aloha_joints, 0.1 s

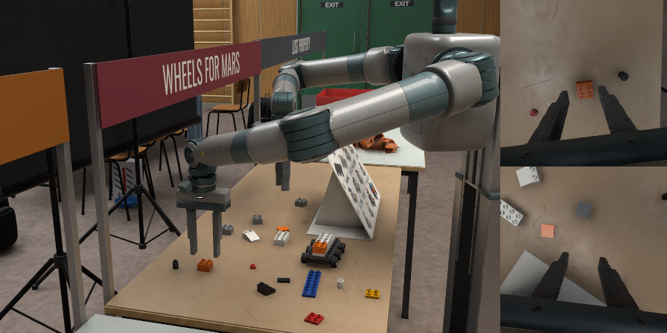R joints 80 46 -98 128 -105 82 -108, 462 -198 118, 0 0 -100, 20 -98 0, 51. L joints 78 26 -97 76 82 -75 -57, 692 163 54, 0 0 -100, 95 -32 0, 52. Torso joints 735. Base. Camera 612 1474 623, -3 -97 -26, -100 3 -1
[1.361, 0.456, -1.692, 1.327, 1.434, -1.316, -0.993, 0.40, 1.397, 0.804, -1.704, 2.231, -1.833, 1.438, -1.893, 0.40, 0.735, 0.000, 0.000, 0.000]

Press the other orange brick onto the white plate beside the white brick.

[1.361, 0.455, -1.692, 1.324, 1.435, -1.316, -0.995, 0.40, 1.372, 0.899, -1.727, 2.243, -1.872, 1.412, -1.891, 0.40, 0.734, 0.000, 0.000, 0.000]
